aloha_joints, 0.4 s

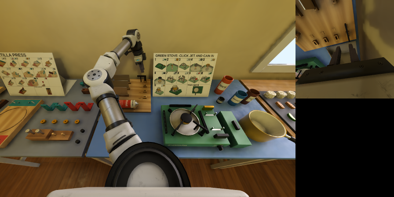R joints -38 97 85 60 75 94 -112, 882 39 146, -1 -20 -98, 100 -4 -1, 26. Torso joints 641. Base. Head 0 50. Camera 247 0 568, 64 0 -77, 0 -100 0
[-0.657, 1.701, 1.479, 1.049, 1.312, 1.647, -1.954, 0.23, 0.641, 0.000, 0.000, 0.000, 0.001, 0.872]

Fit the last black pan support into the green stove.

[-0.627, 1.660, 1.509, 0.972, 1.343, 1.601, -1.926, 0.23, 0.641, 0.000, 0.000, 0.000, 0.001, 0.872]
